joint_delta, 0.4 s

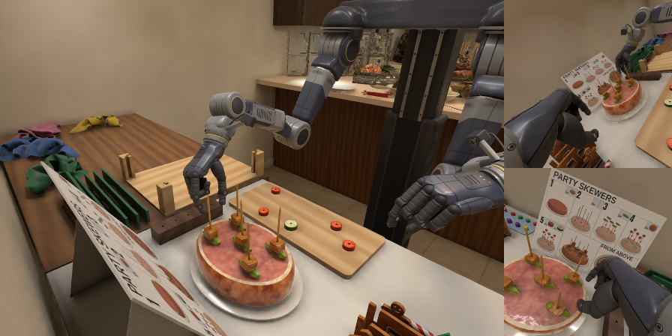R joints 7 40 -9 72 19 -73 9, 645 -144 132, 0 31 -95, 100 0 0, 24, tips 15 20 125, 16 74 126, 6 43 74, -10 40 66, -21 39 60. L joints 6 19 26 105 52 -92 -44, 495 210 193, 27 -40 -88, -78 44 -44, 18, tips 15 -23 125, 16 -70 126, 6 -44 74, -10 -40 66, -22 -39 59. Torso joints 619. Base. Camera 965 328 489, -62 -66 -43, -73 68 1

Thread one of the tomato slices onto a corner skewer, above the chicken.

R538323503720493445480501t500500500m500500500r500499500l500500500 L500500500500499501500501t500499500i500500500m500500500r500500500l500500500 B500500500
